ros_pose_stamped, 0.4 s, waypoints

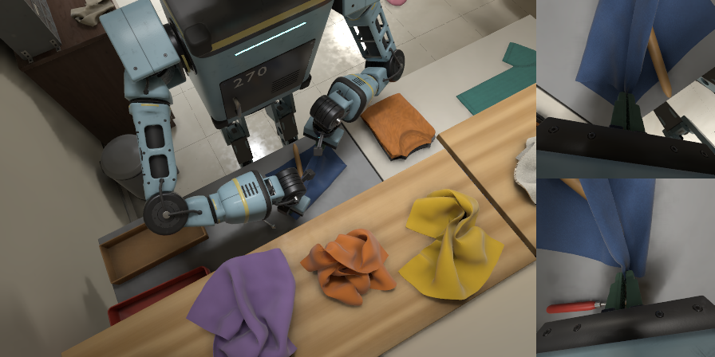R 350 -84 42, 0 0 -100, 86 52 0, 5. L 226 104 68, 0 0 -100, -84 -54 0, 2. Base. Camera 610 -234 1045, -35 13 -93, 47 88 -6
right_pose: {position: {x: 0.3504, y: -0.0839, z: 0.0422}, orientation: {x: -0.492, y: -0.871, z: -0.001, w: 0.000}}
right_gripper: {position: 0.0046}
left_pose: {position: {x: 0.2256, y: 0.1037, z: 0.0677}, orientation: {x: -0.877, y: 0.480, z: -0.001, w: 0.002}}
left_gripper: {position: 0.0017}
base: {forward: 0.0000, left: 0.0000, turn_left: 0.000}

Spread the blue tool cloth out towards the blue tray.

right_pose: {position: {x: 0.3636, y: -0.0838, z: 0.0515}, orientation: {x: -0.532, y: -0.847, z: 0.000, w: 0.000}}
right_gripper: {position: 0.0056}
left_pose: {position: {x: 0.2576, y: 0.1161, z: 0.0846}, orientation: {x: -0.853, y: 0.522, z: 0.001, w: 0.000}}
left_gripper: {position: 0.0029}
base: {forward: -0.0002, left: 0.0000, turn_left: 0.000}
